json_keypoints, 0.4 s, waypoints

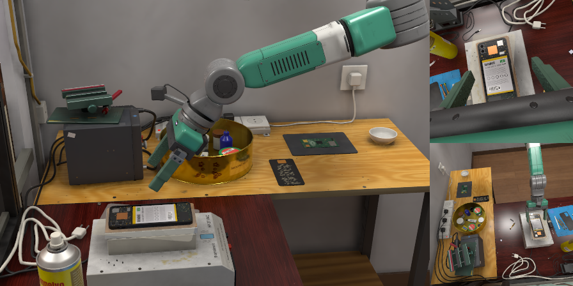R 584 368 982, 59 3 -80, 3 -100 -1, 94. Base. Camera 568 1365 1515, -9 -90 -43, -100 10 0
{"arm": {"points": [512.8, 365.3, 1078.7, 582.3, 425.4, 982.8, 585.8, 311.4, 981.7]}, "base": [0.0, 0.0, 0.000]}

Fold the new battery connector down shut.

{"arm": {"points": [489.6, 366.2, 1106.7, 557.1, 432.4, 1008.5, 560.2, 302.9, 1008.7]}, "base": [-0.2, 0.0, 0.000]}
